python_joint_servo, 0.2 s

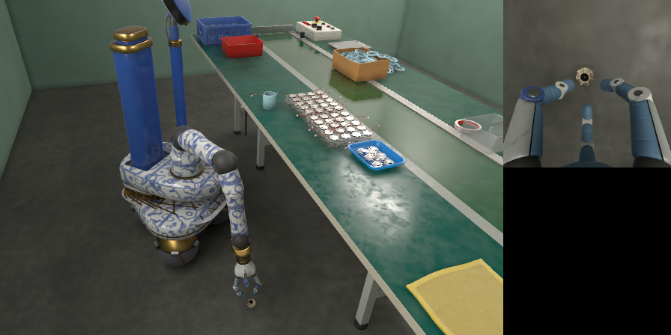R joints 28 76 0 91 36 0 115, 504 -237 84, 20 -11 -97, -98 -3 -20, 46, tips 0 -31 147, 27 16 147, -27 16 147. Torso joints 26. Camera 971 -1217 1415, -36 76 -55, 90 44 2
arm.servo_j([0.489, 1.319, -0.002, 1.588, 0.633, 0.002, 1.999])
arm.gripper.move(0.046)
arm.move_thumb(0.000, -0.031, 0.147)
arm.move_index(0.027, 0.016, 0.147)
arm.move_middle(-0.027, 0.016, 0.147)
torso.move(0.026)

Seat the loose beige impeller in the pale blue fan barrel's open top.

arm.servo_j([0.327, 1.366, -0.231, 1.407, 0.690, 0.347, 2.118])
arm.gripper.move(0.047)
